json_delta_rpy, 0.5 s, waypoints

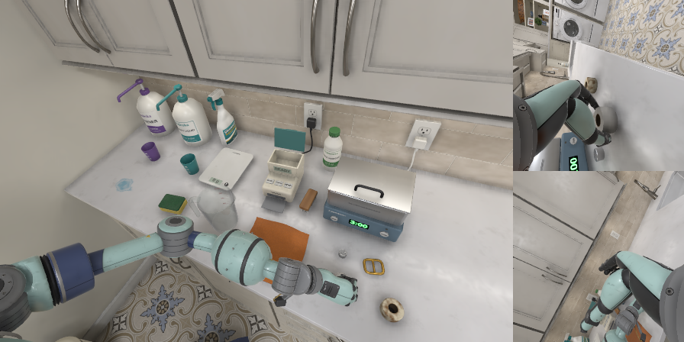R 529 -79 1354, 7 100 6, 99 -7 -10, 96, tips 15 -12 123, 21 106 124, 4 106 125, -13 107 122. L 728 133 941, 51 38 -77, -59 80 0, 33, tips 15 -12 125, 16 -76 126, 6 -44 74, -10 -40 66. Camera 536 -44 1680, 9 68 -73, 95 -29 -15

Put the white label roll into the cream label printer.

{"right": {"position": {"x": -0.1, "y": 0.1, "z": 0.0}}, "left": {"position": {"x": -0.3, "y": 14.9, "z": 37.7}, "rotation": {"roll": 0.9, "pitch": -1.3, "yaw": 1.0}, "grip": 0.17, "thumb": {"thumb_x": 0.1, "thumb_y": -14.2, "thumb_z": -2.1}, "index": {"index_x": 0.9, "index_y": 15.1, "index_z": -2.8}, "middle": {"middle_x": 0.0, "middle_y": 0.0, "middle_z": -3.0}, "ring": {"ring_x": 0.0, "ring_y": 0.0, "ring_z": -3.0}}}
